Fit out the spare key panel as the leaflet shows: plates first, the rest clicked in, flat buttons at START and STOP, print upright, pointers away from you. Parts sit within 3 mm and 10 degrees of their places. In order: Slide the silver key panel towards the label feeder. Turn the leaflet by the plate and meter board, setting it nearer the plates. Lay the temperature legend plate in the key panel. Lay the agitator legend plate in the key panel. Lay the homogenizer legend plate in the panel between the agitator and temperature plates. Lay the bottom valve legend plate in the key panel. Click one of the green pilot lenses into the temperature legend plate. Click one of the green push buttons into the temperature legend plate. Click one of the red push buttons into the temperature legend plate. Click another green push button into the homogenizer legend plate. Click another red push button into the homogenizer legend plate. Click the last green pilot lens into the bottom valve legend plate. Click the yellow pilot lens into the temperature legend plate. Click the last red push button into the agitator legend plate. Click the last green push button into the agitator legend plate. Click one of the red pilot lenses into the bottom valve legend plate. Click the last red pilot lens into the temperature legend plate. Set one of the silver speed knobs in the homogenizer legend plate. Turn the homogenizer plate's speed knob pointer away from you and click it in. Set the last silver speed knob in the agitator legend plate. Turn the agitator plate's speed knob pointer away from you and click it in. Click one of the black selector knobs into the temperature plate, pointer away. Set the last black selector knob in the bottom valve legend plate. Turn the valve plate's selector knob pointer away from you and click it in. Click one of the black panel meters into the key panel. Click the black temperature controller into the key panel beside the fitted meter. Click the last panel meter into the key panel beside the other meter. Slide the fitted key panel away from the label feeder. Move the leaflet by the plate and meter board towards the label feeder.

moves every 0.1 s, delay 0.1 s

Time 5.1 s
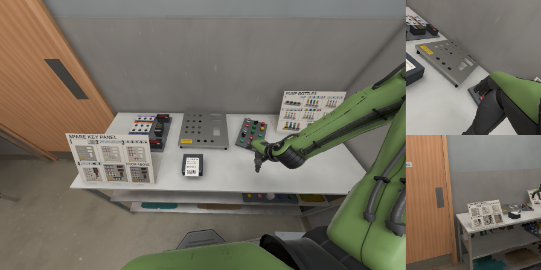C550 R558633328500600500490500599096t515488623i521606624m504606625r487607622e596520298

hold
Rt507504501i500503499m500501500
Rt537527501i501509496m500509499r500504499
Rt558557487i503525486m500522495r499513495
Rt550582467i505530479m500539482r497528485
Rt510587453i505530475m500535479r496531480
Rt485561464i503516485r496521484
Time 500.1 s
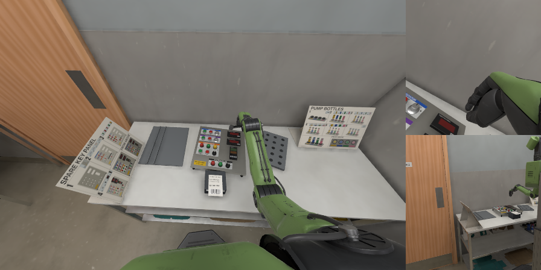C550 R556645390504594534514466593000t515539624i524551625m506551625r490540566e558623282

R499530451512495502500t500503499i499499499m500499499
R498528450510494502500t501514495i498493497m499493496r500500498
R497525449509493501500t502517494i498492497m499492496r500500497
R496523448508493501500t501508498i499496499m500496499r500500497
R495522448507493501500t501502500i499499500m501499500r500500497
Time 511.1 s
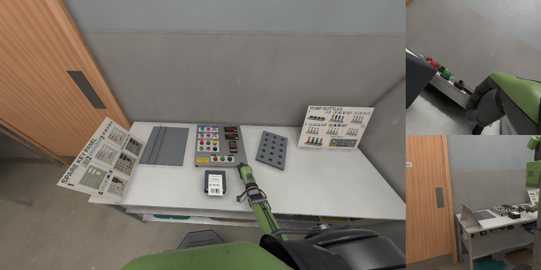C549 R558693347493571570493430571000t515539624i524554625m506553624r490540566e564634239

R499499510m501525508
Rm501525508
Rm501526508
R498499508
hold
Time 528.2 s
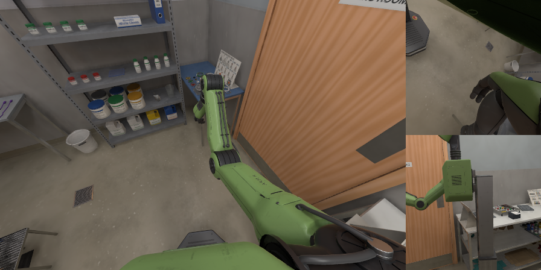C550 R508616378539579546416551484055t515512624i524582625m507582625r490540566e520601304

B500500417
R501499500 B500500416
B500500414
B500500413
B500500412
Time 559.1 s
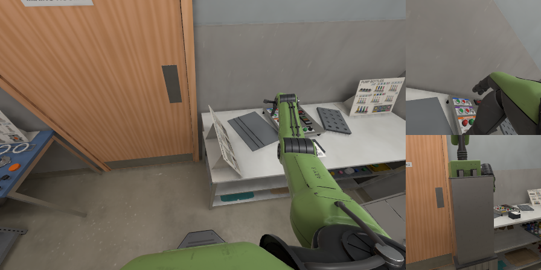C550 R611628415516594531543466584096t515488623i524603625m507607625r490540566e574590308

hold
R500500500
Rt503501501i500504499
Rt526516503i500508497m500506499r500499504
Rt553546493i502524487m499519496r499503526
Rt556575474i502530480m498530490r496539552
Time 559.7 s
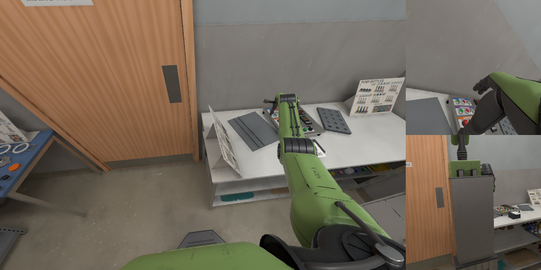C550 R611628415516594531543466584095t542504625i524613621m506614624r490539574e575590308

Rt527588456i502529478m498536481r493592536
Rt489574457i501518485m499523485r494596506
Rt478545472m499511491
Rt488517487i500500499m500504496r500517490
Rt496500501i495483515m499486510r500499501
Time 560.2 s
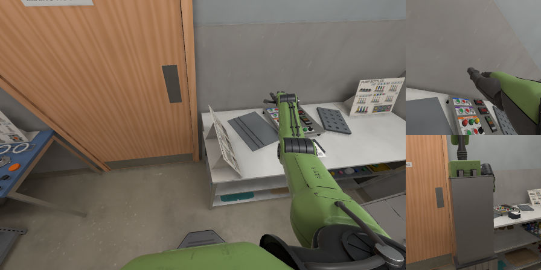C550 R611628415516594531543466584028t560601575i526641601m504648607r483638604e574590308

Rt496482512i491451527m499442519r501468516
Rt486468514i491423523m501404493r504421504
Rt474457506i496427509m502415458r507410465
Rt471461496i500456498m500455452r506439448
Rt477472493r503480463
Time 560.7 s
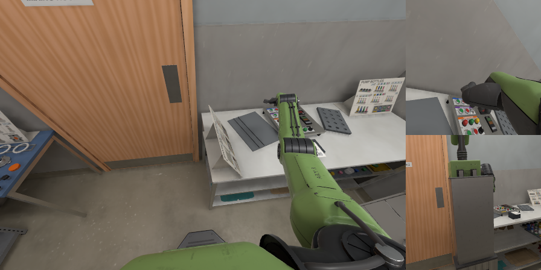C550 R611628415516594531543466584000t535560586i517553626m505545583r490542582e575590308

Rt489487495i500496499
Rm501499497r500500495
Rt498499498i500499500m501500498
R500503500t498499499e500504500
R500508500t499499499e500509500
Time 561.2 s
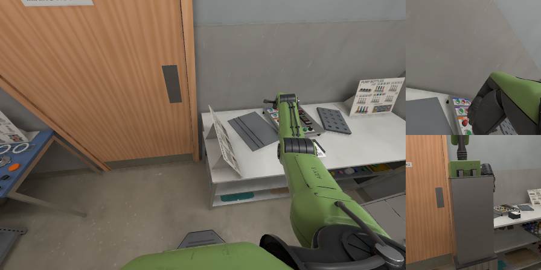C550 R611628415516594531543466584000t524545582i517549625m506544575r490540567e575590308

R500514500t498499498i500499500r500500499e500514500
R500518500e500518500
R500522500e500521500
R500525500e499522500
R499526500e499522501
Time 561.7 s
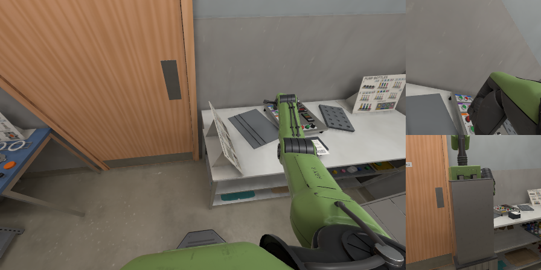C550 R611629414516594531543466584000t521544580i517547624m506544574r490540566e575589308

R499525500e499522500
R499523500e500521500
R500520500e500520500
R500520500e500520500
R500519500e500521500
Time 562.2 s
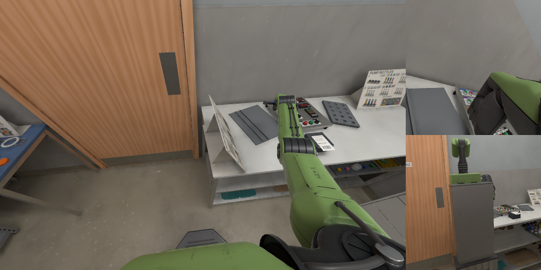C550 R611630415515594531543466584000t521544580i517547624m506544574r490540566e574590308

R500520500e500521500
R500520500e500521500
R500521500e500521500
R499522500e500521500
R499521500e500521500
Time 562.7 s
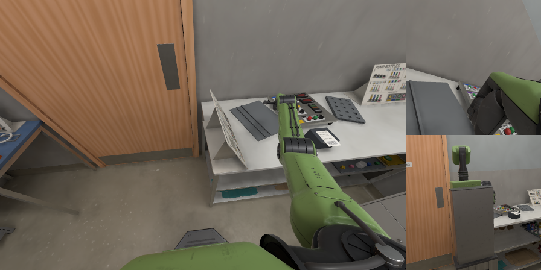C550 R611630415515594531543466584000t521544580i517547624m506544574r490540566e574589308

R499521500e500521500
R500520500e500521500
R500520500e500521500
R500521500e500521500
R500521500e500521500
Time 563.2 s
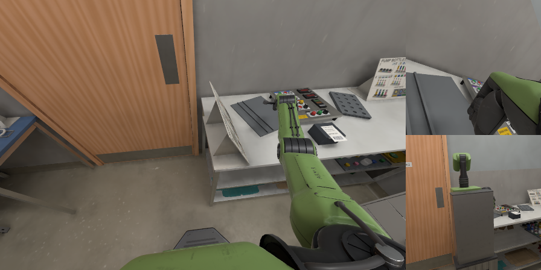C550 R611630415515594531543466584000t521544580i517547624m506544574r490540566e574590308

R500521500e500521500
R500521500e500521500
R500521500e500521500
R499521500e500522500
R499518500e500522500
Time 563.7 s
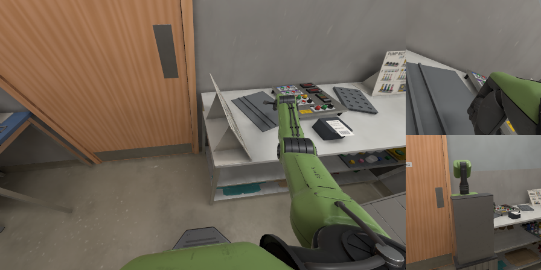C550 R611630415515594531543466584000t521544580i517547624m506544574r490540566e574589308

R500514500e501521500
R500509500e501514500
hold
hold
hold
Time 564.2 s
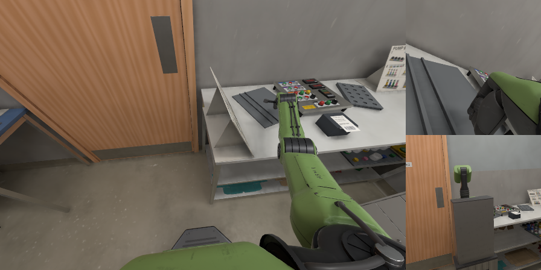C550 R611627415516594531543466584000t521544580i517547624m506544574r490540566e575590308

hold
hold
R505504490500502500500
R510506480500504500500
R513509477500505500500
R512510480500504500500
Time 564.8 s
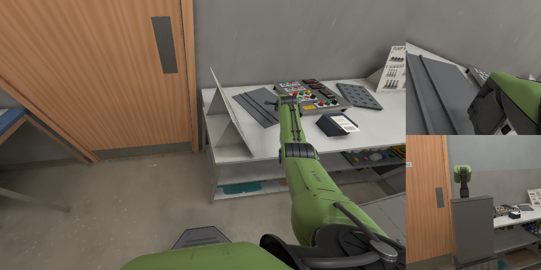C550 R614629409517594530546466582000t521544580i517547624m506544574r490540566e578597302

R508513485
R505512490500501500500
R502511495
R501508498
R500505499
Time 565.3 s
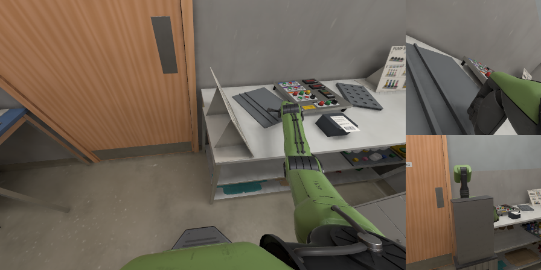C550 R617635404518594530549465580000t521544580i517547624m506544574r490540566e580601297

hold
hold
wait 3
R499501500
hold
R499500499
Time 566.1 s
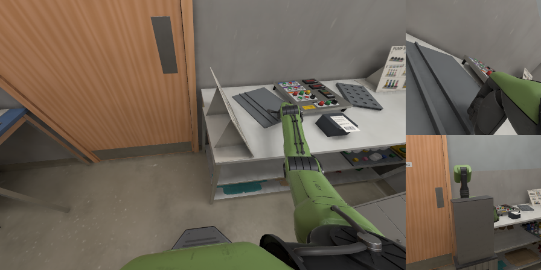C550 R617636403518594530548466580000t521544580i517547624m506544574r490540566e580601297

hold
hold
R500500500
R500502500
R500503500
R500503500
